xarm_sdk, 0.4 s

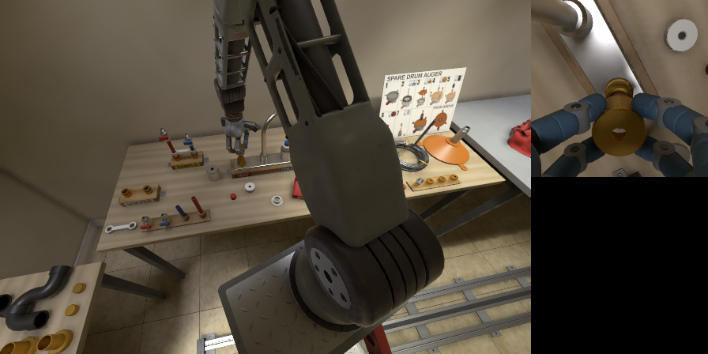R 754 -15 140, -1 0 -100, -71 71 0, 18, tips 19 -17 145, 18 17 145, -18 16 146, -18 -17 145. Base. Head -28 54. Camera 199 156 721, 53 -27 -81, -46 -89 0
arm.set_servo_cartesian([754.3, -15.2, 140.3, 179.8, -0.5, -135.0])
arm.set_gripper_position(121)
arm.move_thumb(19.0, -16.8, 145.4)
arm.move_index(18.4, 17.2, 145.3)
arm.move_middle(-18.4, 16.3, 145.6)
arm.move_ring(-18.4, -16.9, 145.4)
base.move(0.0, 0.0, 0.0)
head.move(-27.6, 53.6)

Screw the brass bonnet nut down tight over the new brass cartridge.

arm.set_servo_cartesian([754.3, -15.2, 131.5, 179.8, -0.5, -135.0])
arm.set_gripper_position(21)
arm.move_thumb(18.1, -4.0, 140.5)
arm.move_index(18.4, -0.8, 138.0)
arm.move_middle(-18.4, -3.3, 137.6)
arm.move_ring(-18.4, 2.0, 137.5)
base.move(0.0, -0.2, 0.0)
head.move(-27.7, 53.6)
